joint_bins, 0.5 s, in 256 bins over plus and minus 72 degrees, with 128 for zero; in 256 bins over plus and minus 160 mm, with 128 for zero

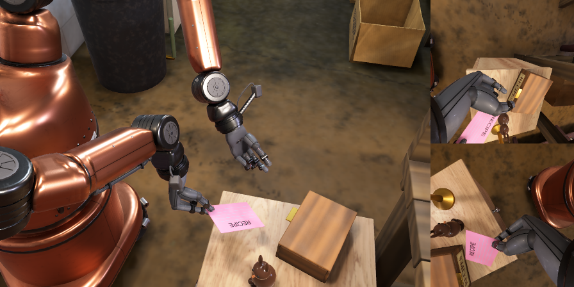R joints 26 83 50 103 61 -69 68, 526 -40 682, 82 15 -56, -51 -27 -82, 0, tips 13 31 104, 14 41 105, 5 38 53, -9 36 47. L joints 18 65 17 97 29 -20 97, 616 106 703, 86 -44 -25, 17 -21 96, 11, tips 12 -22 105, 13 -56 105, 5 -36 63, -9 -34 55. Torso joints 18. Camera 704 -479 1394, -23 64 -73, 94 33 0

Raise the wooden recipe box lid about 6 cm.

130 116 129 128 142 132 95 0 128 128 128 128 128 128 128 128 128 128 128 128 129 156 132 96 126 135 129 36 128 128 128 128 128 128 128 128 128 128 128 128 128
